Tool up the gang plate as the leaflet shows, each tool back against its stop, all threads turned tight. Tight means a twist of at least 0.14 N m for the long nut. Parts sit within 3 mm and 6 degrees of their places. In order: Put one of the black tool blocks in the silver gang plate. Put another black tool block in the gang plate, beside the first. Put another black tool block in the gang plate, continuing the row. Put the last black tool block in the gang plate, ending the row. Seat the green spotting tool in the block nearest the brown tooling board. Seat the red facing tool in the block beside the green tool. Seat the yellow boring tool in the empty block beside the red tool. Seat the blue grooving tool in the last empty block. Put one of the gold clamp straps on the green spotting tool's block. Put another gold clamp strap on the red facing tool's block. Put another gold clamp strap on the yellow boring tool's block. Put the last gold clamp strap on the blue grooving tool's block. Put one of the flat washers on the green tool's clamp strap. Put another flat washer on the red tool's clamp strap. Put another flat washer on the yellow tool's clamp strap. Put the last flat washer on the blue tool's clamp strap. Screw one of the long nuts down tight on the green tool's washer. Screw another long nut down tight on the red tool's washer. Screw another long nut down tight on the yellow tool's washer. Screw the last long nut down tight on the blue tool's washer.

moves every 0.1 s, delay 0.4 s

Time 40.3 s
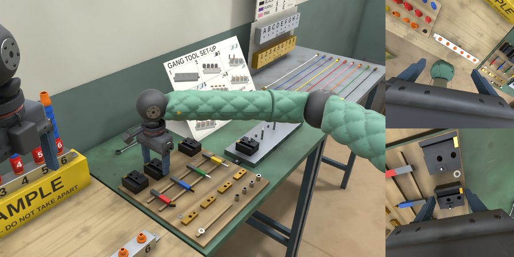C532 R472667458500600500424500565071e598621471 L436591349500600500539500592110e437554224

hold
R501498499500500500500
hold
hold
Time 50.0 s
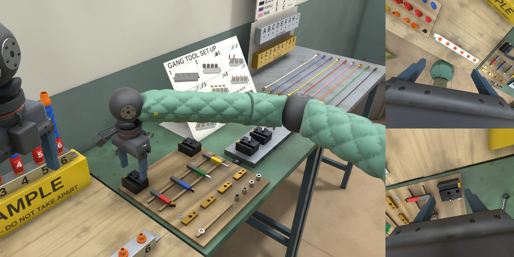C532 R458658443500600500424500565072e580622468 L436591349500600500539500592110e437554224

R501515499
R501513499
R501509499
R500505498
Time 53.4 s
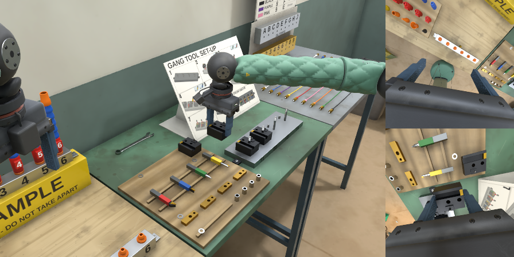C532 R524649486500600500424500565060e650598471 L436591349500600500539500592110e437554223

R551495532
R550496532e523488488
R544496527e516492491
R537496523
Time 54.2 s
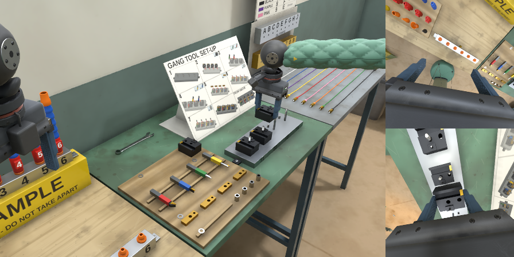C532 R566649513500600500424500565060e680578458 L436591349500600500539500592110e437554223

R501495498
hold
hold
hold
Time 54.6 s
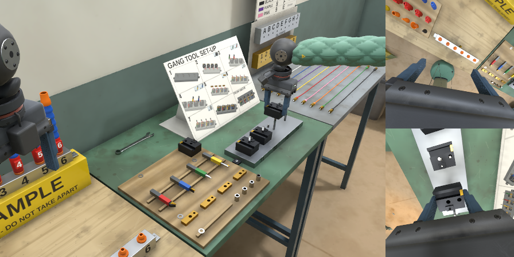C532 R573650518500600500424500565060e683575456 L436591349500600500539500592110e437555223

R500499499
R500502499
R500502499
R500501499
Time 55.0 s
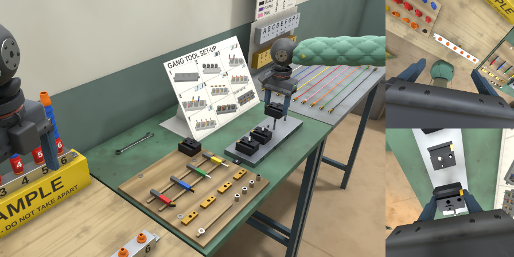C532 R574650518500600500424500565060e684575456 L436591349500600500539500592110e437554223

R500502499
R501504498
R501508498
R501512498
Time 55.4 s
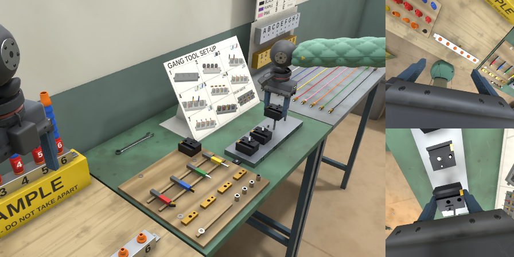C532 R573652518500600500424500565060e683575456 L436591349500600500539500592110e437554223

R501515499
R501515499
R500511499
R500506498
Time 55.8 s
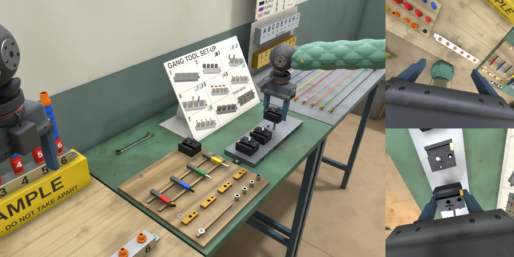C532 R573655518500600500424500565060e683575456 L436591349500600500539500592110e437554223

R501504498
R501504499
R500502499
R500500499
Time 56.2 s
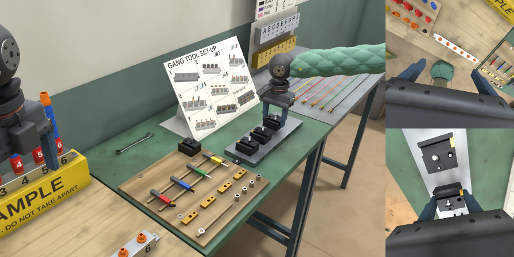C532 R573663518500600500424500565060e681576457 L436591349500600500539500592110e437554223

R501498499
hold
hold
hold
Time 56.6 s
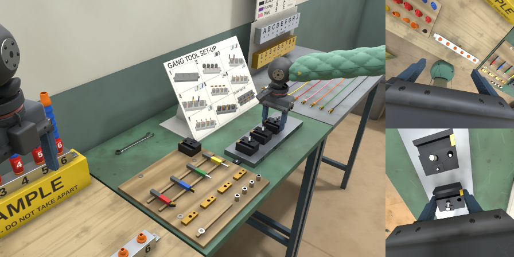C532 R573666518500600500424500565060e681576458 L436591349500600500539500592110e437554223

hold
R500499499500500500510
R500499499500500500508
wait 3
R501498498
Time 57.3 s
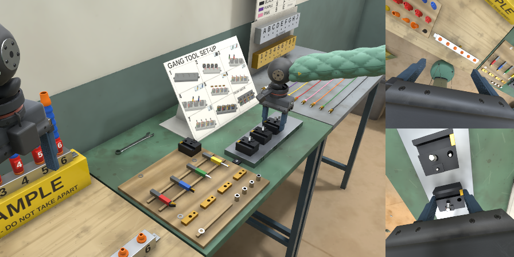C532 R573666518500600500424500565060e680576458 L436591349500600500539500592110e437554223

hold
hold
hold
hold
hold
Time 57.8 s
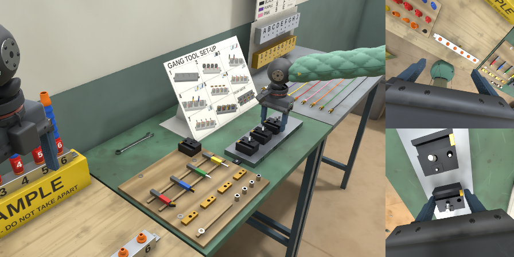C532 R573666518500600500424500565068e680577458 L436591349500600500539500592110e437554224

R501492499
R501485499
R501473499
R500465498e501504500
R496469496
R489480494500500500504
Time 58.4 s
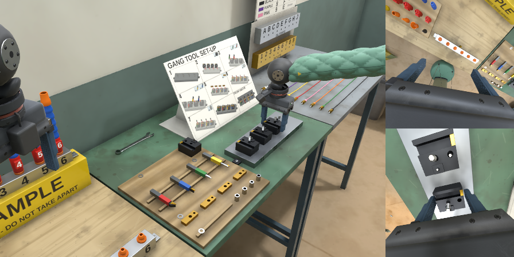C532 R573666518500600500424500565068e681576458 L436591349500600500539500592110e437554223

R474491488
R459497483
R447499478
R441499475
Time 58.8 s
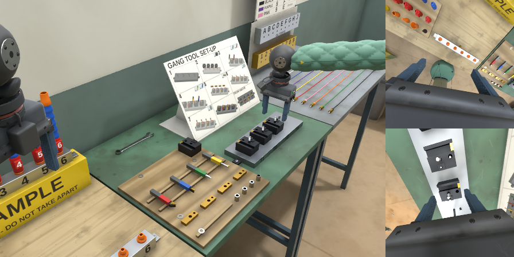C532 R573654518500600500424500565068e682576456 L436591349500600500539500592110e437554223

R440498473
R440497473
R441497474
R442498475
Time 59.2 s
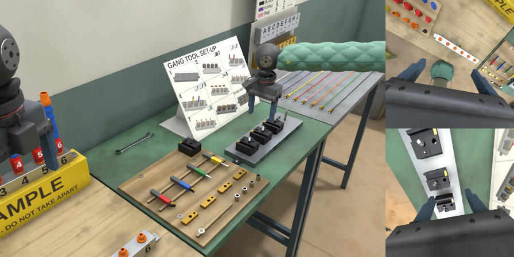C532 R557652511500600500424500565072e673582462 L436591349500600500539500592110e437555224

R441499474e439529513
R442501475e439526510
R445505476e443528506
R456511480e450524503
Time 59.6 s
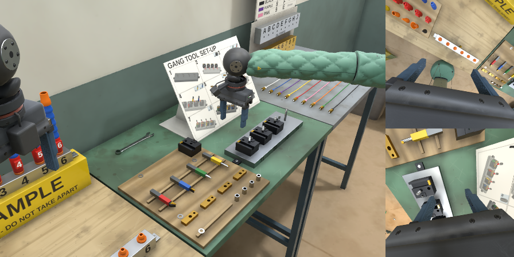C532 R531652501500600500424500565072e654595470 L436591349500600500539500592110e437554224

R470511486e464517501
R486508493
R496502496
hold
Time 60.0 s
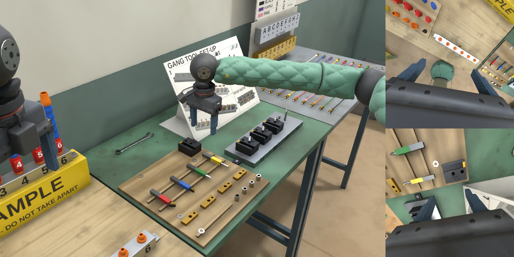C532 R506654491501600500424501565072e632606474 L436591349500600500539500592110e437554224

R500498499
hold
hold
hold
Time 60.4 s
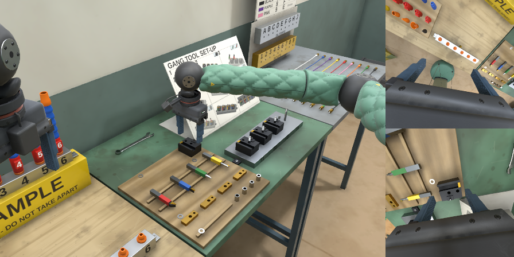C532 R498658487501600500424501565072e624610474 L436591349500600500539500592110e437554224

R501502499
R501506499
R501511498
R501515498
